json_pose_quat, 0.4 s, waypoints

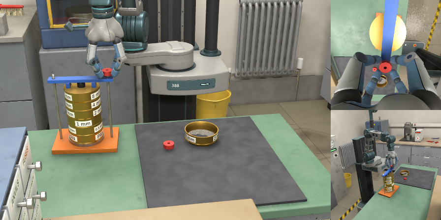R 413 -253 250, 0 0 -100, -74 68 0, 39, tips 0 -29 157, 30 0 158, 0 29 157, -29 0 157. Base. Camera 1612 -211 707, -89 10 -45, 11 99 0
{"arm": {"position": [0.413, -0.253, 0.250], "rotation": [0.001, -0.403, 0.915, 0.002], "gripper": 0.039, "thumb": [0.000, -0.029, 0.157], "index": [0.030, 0.000, 0.158], "middle": [0.000, 0.029, 0.157], "ring": [-0.029, 0.000, 0.157]}, "base": [0.000, 0.000, 0.000]}

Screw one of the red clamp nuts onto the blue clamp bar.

{"arm": {"position": [0.414, -0.254, 0.250], "rotation": [0.000, -0.428, 0.904, -0.002], "thumb": [0.000, -0.030, 0.157], "index": [0.029, 0.000, 0.158]}}
